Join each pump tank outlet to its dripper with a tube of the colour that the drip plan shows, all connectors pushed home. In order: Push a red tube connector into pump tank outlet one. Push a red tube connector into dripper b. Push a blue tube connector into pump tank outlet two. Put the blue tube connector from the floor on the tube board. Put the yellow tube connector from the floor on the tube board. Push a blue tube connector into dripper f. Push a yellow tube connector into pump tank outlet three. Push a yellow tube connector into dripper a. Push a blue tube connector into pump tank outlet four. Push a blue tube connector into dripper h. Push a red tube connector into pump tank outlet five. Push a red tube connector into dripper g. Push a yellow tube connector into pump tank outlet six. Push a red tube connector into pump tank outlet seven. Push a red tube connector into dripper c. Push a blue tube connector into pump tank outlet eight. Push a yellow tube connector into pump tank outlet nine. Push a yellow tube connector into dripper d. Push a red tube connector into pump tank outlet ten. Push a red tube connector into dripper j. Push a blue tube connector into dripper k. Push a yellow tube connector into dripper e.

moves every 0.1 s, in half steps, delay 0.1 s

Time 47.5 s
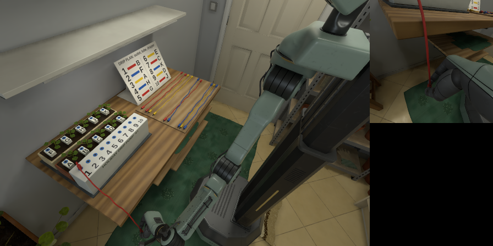C546 R470744305457589485479507598002t520540649i522569651m508552590r487548580e559667346

Rt501508498i501492497m501500496r500500496
Rt501508498i501493498
Rt501509498i501493498m500500496r500500496
Rt501508498i501492498m500500496r500500497
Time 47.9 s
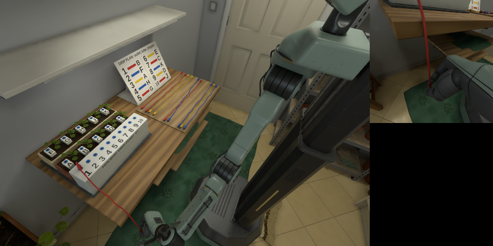C546 R470744305457589485479507598001t520540649i522568650m508552586r487548576e559667346

Rm500500496r500500497
R500494500t501509497i501490497m500500496r500501497
R504464499500496500500t501514496i502486495m500500496r500501497
R506432499500492500500m500500496r500501497
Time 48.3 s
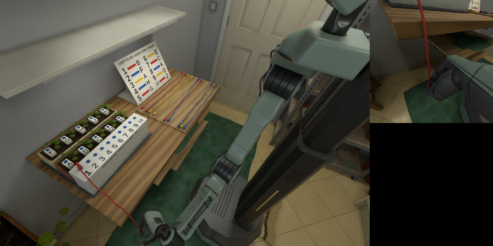C546 R470743305457589485479507598001t520540649i522568651m508552580r487549572e560668347

R507414496500490502500t502515496i503485495r500501497
R507402496501488504500m500501498
R507396496503488503500
R507392496502488502500m500501499r500502499
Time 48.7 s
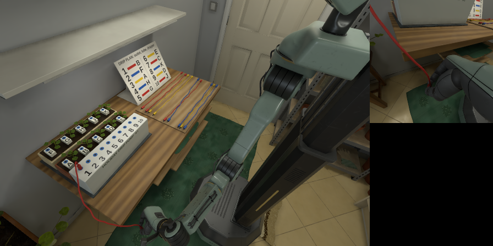C546 R472723304457588481471506595000t519541649i523568651m508553577r487550568e565672352

R508392498500488502500
R504392499501488504500
R498392502501490504500
R492392510501490504500
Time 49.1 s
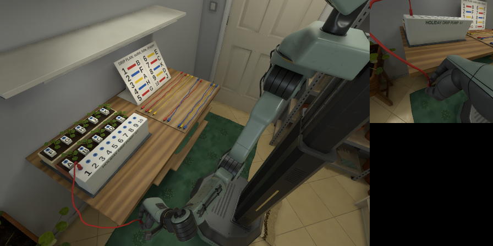C546 R473699304458588478462505592001t519541649i523568651m508554576r487552568e566673352

R481396518502490502500
R473400526502490502500
R466402532500492502500
R463406537500492502500t503515496
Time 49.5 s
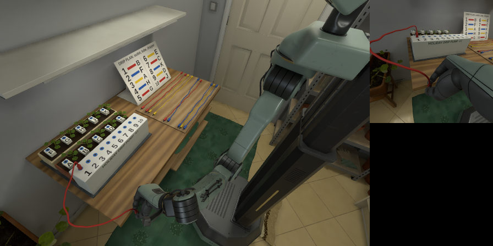C546 R469676308458587475455504589001t519541649i523568651m508554576r487552568e560670351

R461408539500492502500
R459410539501494504500
R457410540501494504500
R459408539502492502500t504515495
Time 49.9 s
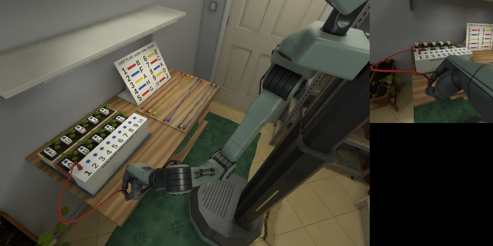C546 R460655317458587473450503586001t519541649i523568651m508554576r487552568e549664349

R459408539502492502500
R459408539501492506500
R461410539502492508500
R461410539502492510500
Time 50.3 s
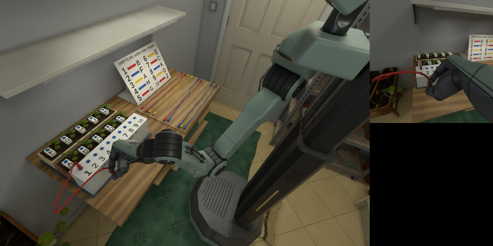C546 R451635326458586472444500583001t520541649i523568651m508554576r487552568e537655349

R461410539502492510500
R461410539502494510500
R468426531502496508500
R485464517
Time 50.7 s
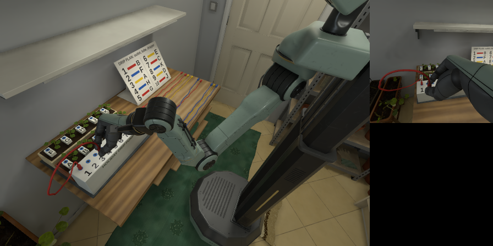C546 R442615334454584471440495580001t520541649i523568651m508554576r487552568e526645350

R498494502500498502500
hold
R500500500
B501500500
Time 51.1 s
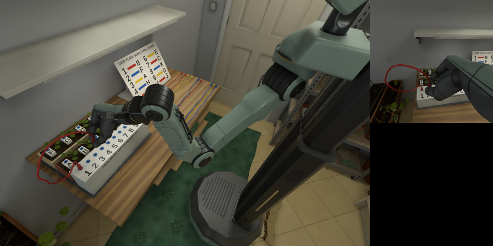C546 R441612335454583470439494579001t520541649i523568651m508554576r487552568e525644350

B510500500
B524500500
B535500500
B540500500
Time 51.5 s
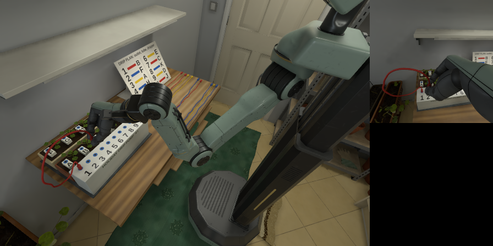C546 R436612338453583471439493579001t520541649i523568651m508554576r487552568e518644354

Rt504514496i501486495 B537500500
B526500500
B511500500
hold
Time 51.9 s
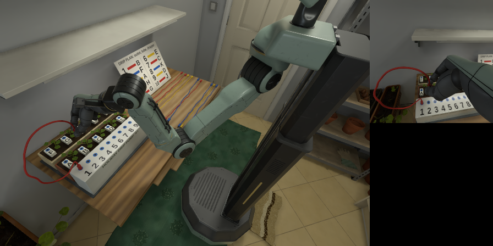C546 R422613346454584470439494579001t521541649i522568651m508554576r486552568e507644360

hold
hold
hold
hold
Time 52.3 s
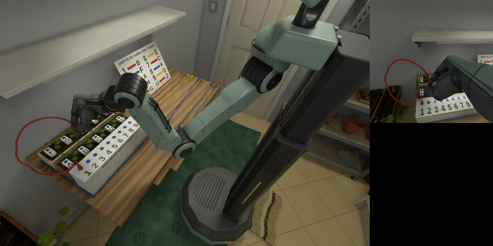C546 R423612345453583470439494579001t522541649i522568651m508554576r487552568e507644360

hold
hold
hold
hold
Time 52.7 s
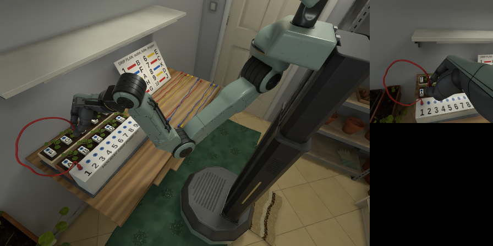C546 R423612345453583470439494579001t522541649i522568651m508554576r487552568e507644360

hold
hold
R487526517500500498500t501515495
R471554537499500494500
